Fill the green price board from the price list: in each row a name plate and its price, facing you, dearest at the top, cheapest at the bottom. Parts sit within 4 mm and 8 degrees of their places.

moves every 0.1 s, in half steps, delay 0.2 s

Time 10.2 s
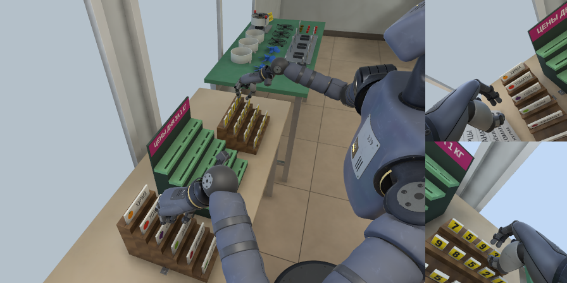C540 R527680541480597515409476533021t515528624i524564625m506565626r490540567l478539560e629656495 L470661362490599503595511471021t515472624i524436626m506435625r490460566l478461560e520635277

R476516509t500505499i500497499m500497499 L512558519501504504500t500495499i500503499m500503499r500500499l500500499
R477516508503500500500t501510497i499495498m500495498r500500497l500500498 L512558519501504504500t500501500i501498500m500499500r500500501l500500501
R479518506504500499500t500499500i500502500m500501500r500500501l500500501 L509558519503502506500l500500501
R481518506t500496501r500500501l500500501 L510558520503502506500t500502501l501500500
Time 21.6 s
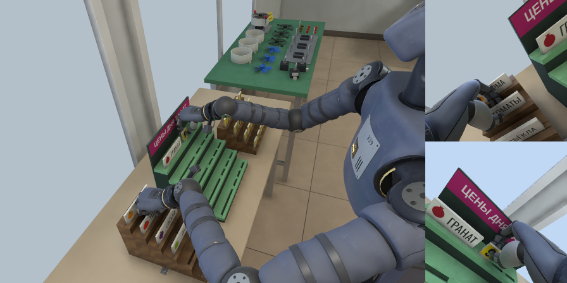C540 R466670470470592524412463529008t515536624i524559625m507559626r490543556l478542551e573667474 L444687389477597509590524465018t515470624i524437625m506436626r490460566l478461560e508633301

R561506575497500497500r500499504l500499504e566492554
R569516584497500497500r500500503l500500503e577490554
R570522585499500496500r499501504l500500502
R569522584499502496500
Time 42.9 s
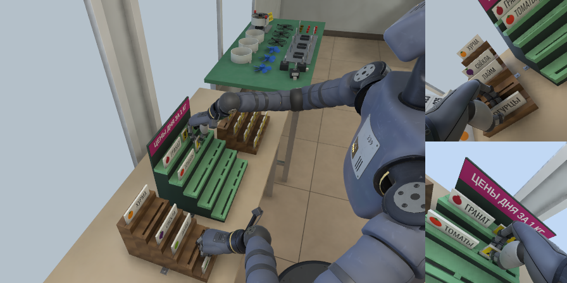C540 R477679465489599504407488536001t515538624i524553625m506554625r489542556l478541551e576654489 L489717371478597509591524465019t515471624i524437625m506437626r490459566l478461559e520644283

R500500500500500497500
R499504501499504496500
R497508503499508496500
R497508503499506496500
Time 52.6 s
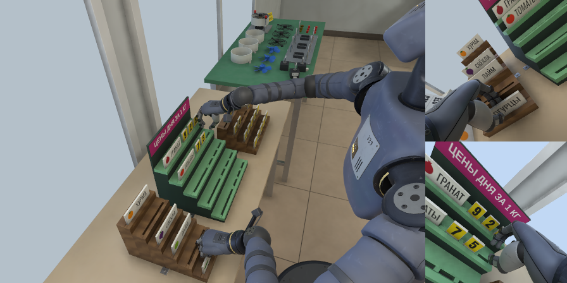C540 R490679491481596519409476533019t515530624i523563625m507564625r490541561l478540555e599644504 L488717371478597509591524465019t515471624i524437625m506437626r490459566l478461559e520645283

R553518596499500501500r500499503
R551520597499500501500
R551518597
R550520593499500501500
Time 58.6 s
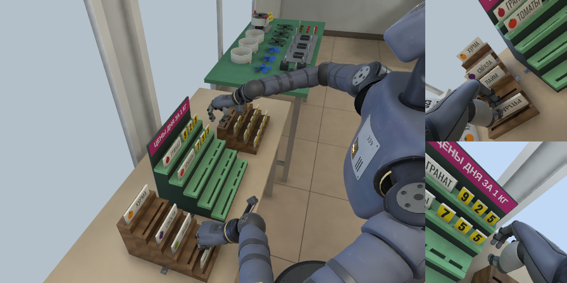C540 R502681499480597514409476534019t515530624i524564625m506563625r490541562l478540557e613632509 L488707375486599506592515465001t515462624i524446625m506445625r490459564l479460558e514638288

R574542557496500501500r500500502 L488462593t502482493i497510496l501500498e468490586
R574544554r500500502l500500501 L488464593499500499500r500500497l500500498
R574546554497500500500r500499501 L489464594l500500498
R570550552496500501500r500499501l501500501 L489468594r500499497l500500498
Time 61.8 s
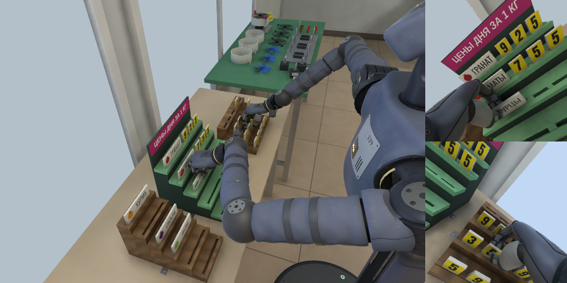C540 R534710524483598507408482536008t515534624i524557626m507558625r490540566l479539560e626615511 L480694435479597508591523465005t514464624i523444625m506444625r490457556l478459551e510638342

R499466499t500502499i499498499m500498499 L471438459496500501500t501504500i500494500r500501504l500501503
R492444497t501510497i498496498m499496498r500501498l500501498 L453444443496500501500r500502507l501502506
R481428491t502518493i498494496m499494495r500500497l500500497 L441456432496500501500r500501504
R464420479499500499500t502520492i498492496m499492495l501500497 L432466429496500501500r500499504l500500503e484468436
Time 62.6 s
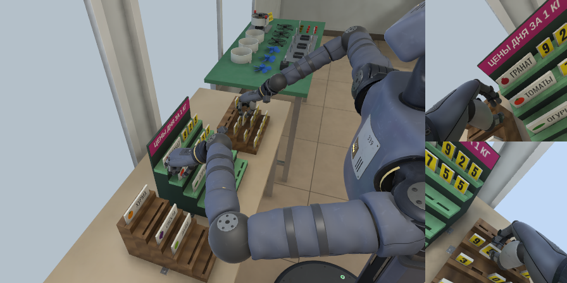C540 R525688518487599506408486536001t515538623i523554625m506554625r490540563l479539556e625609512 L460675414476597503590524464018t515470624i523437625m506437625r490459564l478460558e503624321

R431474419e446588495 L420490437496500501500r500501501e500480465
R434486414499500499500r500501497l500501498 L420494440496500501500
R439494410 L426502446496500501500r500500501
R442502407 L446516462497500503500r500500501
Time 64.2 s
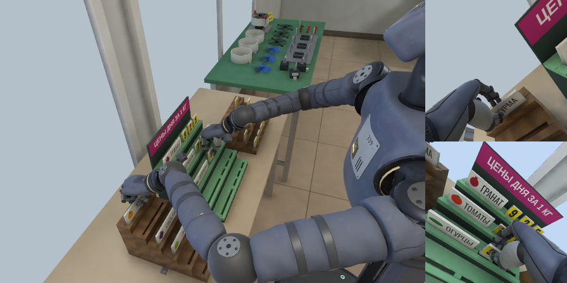C540 R490690460490599504408489536001t515538624i523554625m506554625r490543556l478542550e585656493 L432680393473596498589524462018t515470624i523437625m506437625r490460566l479460559e503624313

R497506503497496500500
R498510504
R500510503
R500510500 L500500500
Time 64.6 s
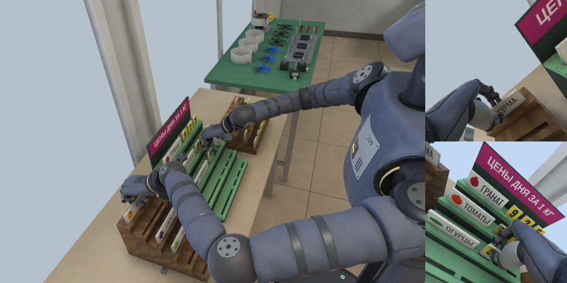C540 R489691460490599503407490535001t515538624i523554625m506554625r490543556l478542550e586655493 L432680393473596498589524462018t515470624i523437625m506437625r490460566l479460559e503624313

R501512499
R501514499
R500514500
R500510500
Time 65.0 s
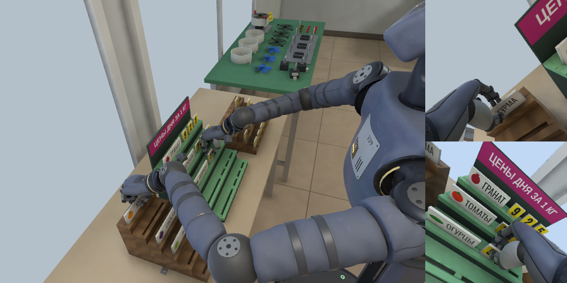C540 R489694460490599503407489535001t515538624i523554625m506554625r490543556l478542550e586656492 L432680393473596498589524462018t515470624i523437625m506437625r490460566l479460559e503624313

hold
hold
R501500499501500504500t501514495i499493497m500494497
R501500499505500509500t500505499i500498499m500498499
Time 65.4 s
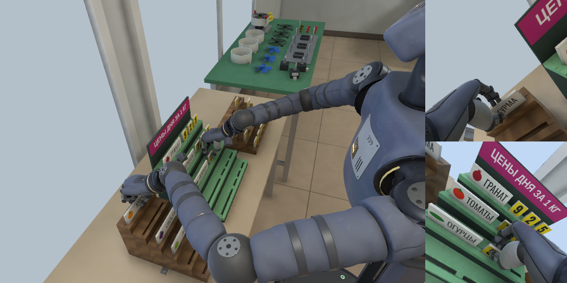C540 R489695460490599503407489535001t515538624i523554625m506554625r490543556l478542550e587657492 L432680393473596498589524462018t515470624i523437625m506437625r490460566l479460559e503624313

R503498500508502514500t500499500i500501500m500501500
R504494499509502519500t500498500i499502500m500502500
R503478500507500513500t500497500i500503500m500503500
R505464506503500506500t500496500i500504500m500504500
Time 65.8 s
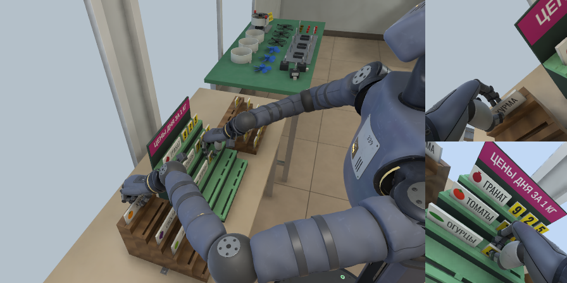C540 R489695460482598507408480535004t515536624i524555625m506555625r490543556l478542550e590658492 L432680393473596498589524462018t515470624i523437625m506437625r490460566l479460559e503625313

R517470530t500494500i500507500m500507500r500498504l500498504
R533486557t500496500i500506500m500506500r500499504l500499503e545460540
R545498581r500498507l501498506e564446549
R551504594m500502500l501499502e574438548
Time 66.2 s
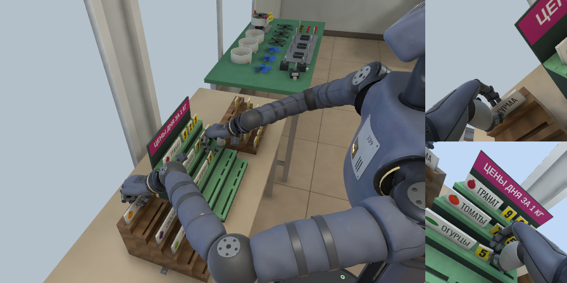C540 R492689465477597509409475535014t515531624i523560625m506561625r490542558l478541552e595653497 L432680393473596498589524462018t515470624i523437625m506437625r490460566l479460559e503624313

R554510597r500500504l501498503
R551510597r500500502l501499503
R550512595r500500502
R550512595l500500502
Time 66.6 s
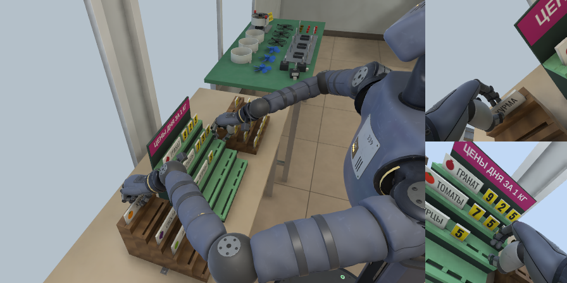C540 R503691485477597509409476535018t515530624i523563625m506564625r490541563l479539556e611639507 L433680393473596498589524462018t515470624i523437625m506437625r490460566l479460559e503624313

R550514595r500500502
R546516591l500501501
R537524569
R524532543
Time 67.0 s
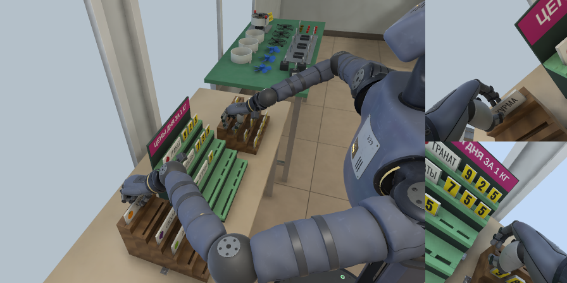C540 R514693506477597509409476534018t515530624i523563625m506564625r490541566l479539559e622624511 L432680393473596498589524462018t515470624i523437625m506437625r490460566l479460559e503624313

R510536520
R503534506
R500522500
hold
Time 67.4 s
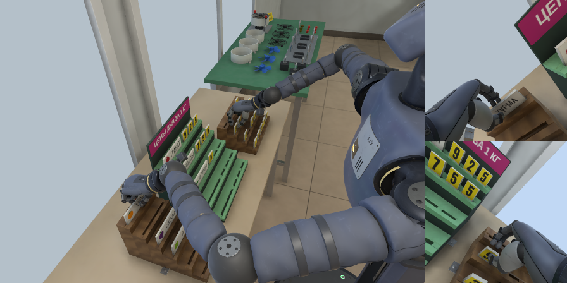C540 R518700514477597509409476534018t515530624i523563625m506564625r490541566l479539560e623625510 L432680393473596498589524462018t515470624i523437625m506437625r490460566l479460559e503624313

hold
hold
hold
R500498500499500499500t500503500i500497500m500496500
R500498500497500494500t500504500i500496500m500495500
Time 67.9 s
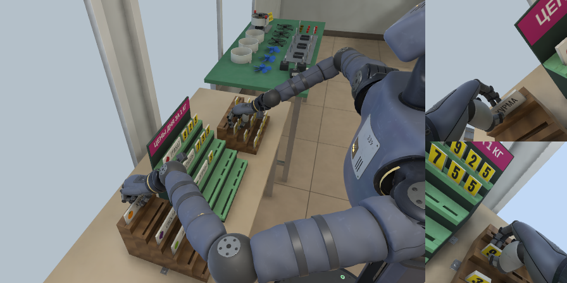C540 R518702514477597509409476535018t515530624i523563625m506564625r490541566l479539560e623625510 L432680393473596498589524462018t515470624i523437625m506437625r490460566l479460559e503624313

R500500500496500493500i500496500
R497500500496502493500t500503500i500496500m500495500
R499500501498502491500t500503500i500496500m500495500
R500496500498500491500t500503500i500495500m500495500
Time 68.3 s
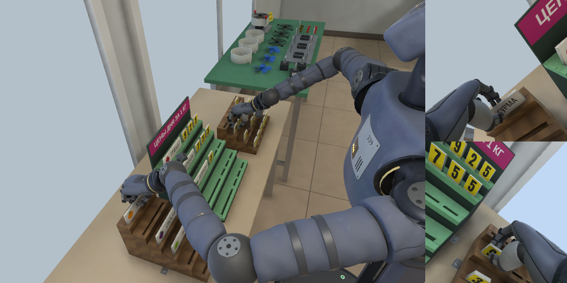C540 R518702514481598507409480535011t515534624i524559625m506559625r490541566l479539560e621625510 L432680393473596498589524462018t515470624i523437625m506437625r490460566l479460559e503624313

R500484500t500503500i500495500m500495500
R499472499t500504500i500495500m500495500
R492460486499500499500t500503499i500499499m500498499
R483456470t501511496i499496498m499496497r500500498l500500498
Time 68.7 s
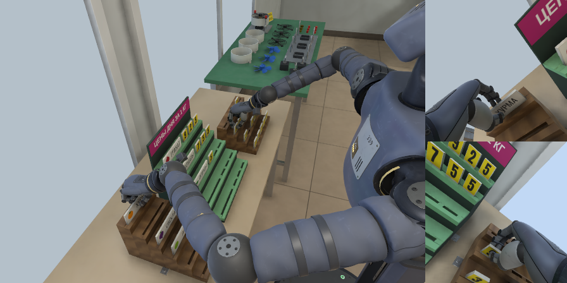C540 R518700514486599506408485536004t515535624i524555626m506554626r490541566l479539560e621623511 L432680393473596498589524462018t515470624i523437625m506437625r490460566l479460559e503624313

R467460443t502518493i498494497m499493495r500500497
R455470422500500497500t502520492i498492496m499491495l501500497
R448476412i498491496r500500497e449556489
R447482410499500499500t502518493r500500497l501501498
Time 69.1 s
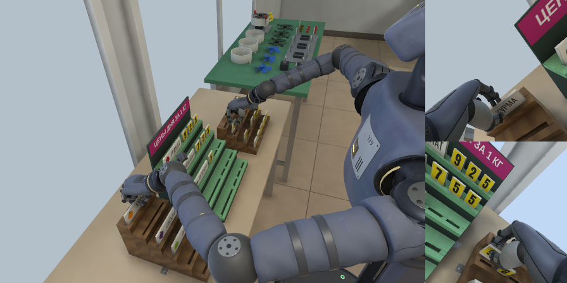C540 R513691505487599505408486536001t515537624i524554625m506553625r490541564l479539558e617628510 L433680393473596498589524462018t515470624i523437625m506437625r490460566l479460559e503624313

R449484409499500499500l500500498
R451488409r500500497l500500498
R454492415500500497500
R459500426r500500497l500501498
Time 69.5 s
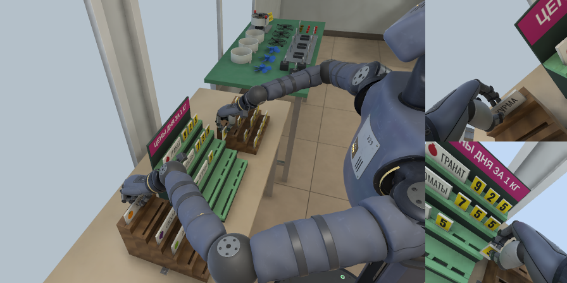C540 R502688486488599504408488536001t515538624i524554625m506553625r490541561l479540555e603641506 L432680393473596498589524462018t515470624i523437625m506437625r490460566l479460559e503624313

R472512452
R487520477
R498516491r500501498l500501498
hold
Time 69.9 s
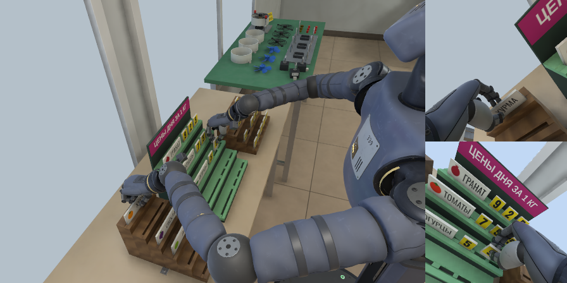C540 R494689472490599505408489536001t515538624i524554625m506553625r490541558l479541553e593649500 L432680393473596498589524462018t515470624i523437625m506437625r490460566l479460559e503624313

hold
Rr499501499
R500500500499498499500
R500502503497494497500
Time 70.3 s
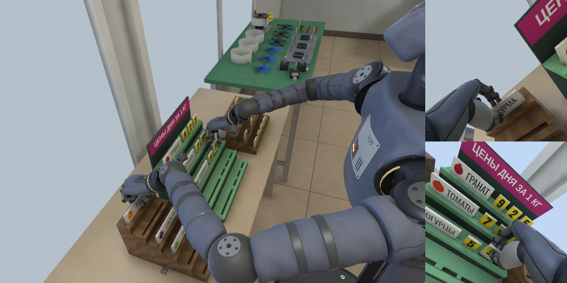C540 R494690472489599504408489536001t515538624i524554625m506553625r490541557l478541551e593649500 L433680393473596498589524462018t515470624i523437625m506437625r490460566l479460559e503624313

R498506504497490497500
R500508503
R499508501
R500510500
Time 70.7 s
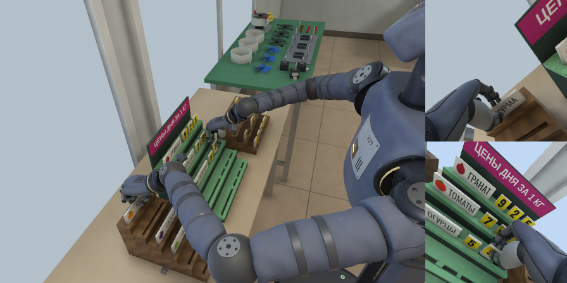C540 R494691472491600502406491532001t515538624i524554625m506553625r490542556l478541551e594648500 L432680393473596498589524462018t515470624i523437625m506437625r490460566l479460559e503624313

R501512499
R501514499
R500516500
hold
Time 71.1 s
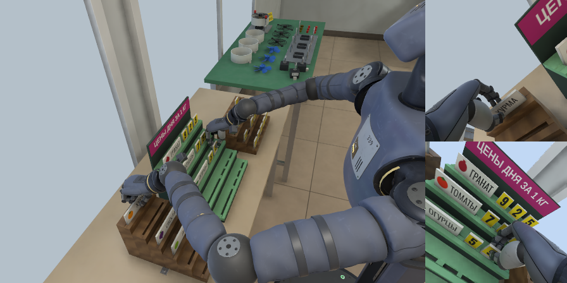C540 R494694472491600502406491532001t515538624i524554625m506553625r490542556l478541551e594649500 L432680393473596498589524462018t515470624i523437625m506437625r490460566l479460559e503624313

R500502500
hold
hold
hold
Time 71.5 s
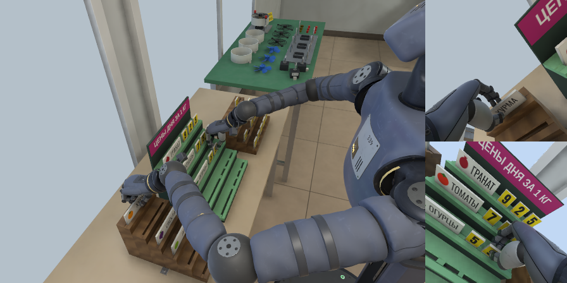C540 R494695472491600502406491532001t515538624i524554625m506553625r490542556l478541551e594650499 L432680393473596498589524462018t515470624i523437625m506437625r490460566l479460559e503624313

Re508526485
R499500499e513548469
Re511554462
Re510554461
Re509554456
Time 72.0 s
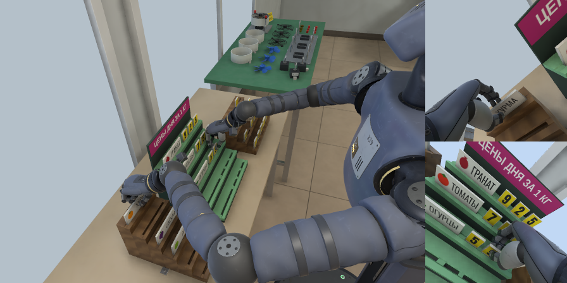C540 R494695472491600502406491532001t515538624i524554625m506553625r490542556l478541551e596658494 L432680393473596498589524462018t515470624i523437625m506437625r490460566l479460559e503624313

Re508554449
Re505552444
Re502550441
Re498548436
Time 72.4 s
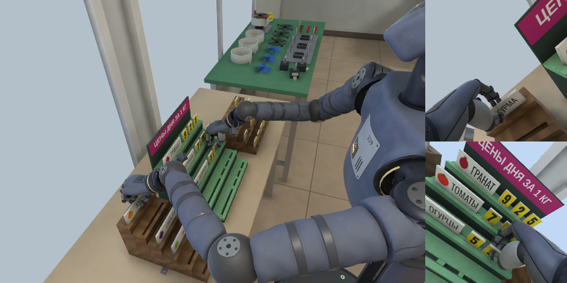C540 R494695472491600502406491532001t515538624i524554625m506553625r490542556l478541551e597669483 L432680393473596498589524462018t515470624i523437625m506437625r490460566l479460559e503624313

R500500500501500501500t501513496i498493498m500493497r500501499e497542438
R501500499503500506500t500505499i499498499m500498499r500501500e505528458
R501500499504502510500t500499500i500501500m500501500r500499500
R501498499506506516500t500498500i501502500m499502500r500499500
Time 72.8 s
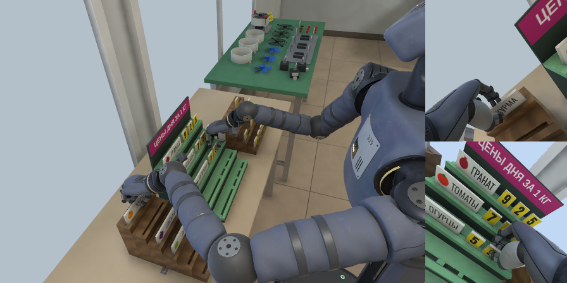C540 R494695472489599503406489532002t515537624i523554625m506553625r490543556l478542551e597678471 L432680393473596498589524462018t515470624i523437625m506437625r490460566l479460559e503624313

R504494499508508520500t500497500i500503500m500503500
R504478499505504514500t500496500i500504500m500504500
R507464505503502506500t500494500i500506500m500508500r500499502l500500503
R523468528503500500500t500496500i500506500r500499506l500499503
